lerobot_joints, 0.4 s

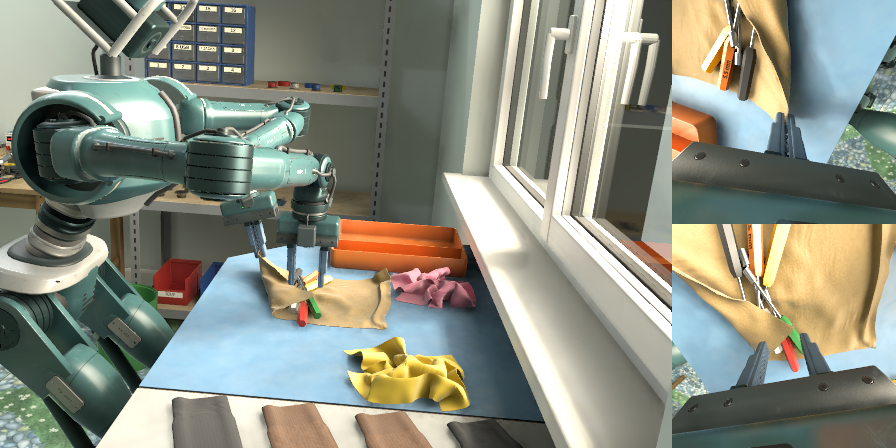R joints 95 30 -102 105 92 -80 -15, 425 -83 801, 0 1 -100, 100 0 0, 44. L joints 91 32 -104 139 66 -85 20, 307 87 789, 26 0 -96, -96 0 -26, 2. Torso joints 267. Base. Camera 541 -1229 1242, -6 96 -28, 100 7 6
{"right_j1.pos": 94.7, "right_j2.pos": 29.5, "right_j3.pos": -101.5, "right_j4.pos": 105.0, "right_j5.pos": 91.6, "right_j6.pos": -79.5, "right_j7.pos": -15.1, "right_grip.pos": 40, "left_j1.pos": 90.9, "left_j2.pos": 31.8, "left_j3.pos": -103.7, "left_j4.pos": 139.0, "left_j5.pos": 65.8, "left_j6.pos": -85.5, "left_j7.pos": 19.6, "left_grip.pos": 2, "t1.pos": 266.6, "forward.pos": 0.0, "left.pos": 0.0, "turn_left.pos": 0.0}

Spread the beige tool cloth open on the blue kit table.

{"right_j1.pos": 94.1, "right_j2.pos": 28.6, "right_j3.pos": -101.7, "right_j4.pos": 104.7, "right_j5.pos": 91.1, "right_j6.pos": -79.1, "right_j7.pos": -14.4, "right_grip.pos": 40, "left_j1.pos": 90.9, "left_j2.pos": 31.8, "left_j3.pos": -103.7, "left_j4.pos": 139.0, "left_j5.pos": 65.7, "left_j6.pos": -85.5, "left_j7.pos": 19.7, "left_grip.pos": 0, "t1.pos": 266.6, "forward.pos": -0.2, "left.pos": 0.1, "turn_left.pos": 0.0}
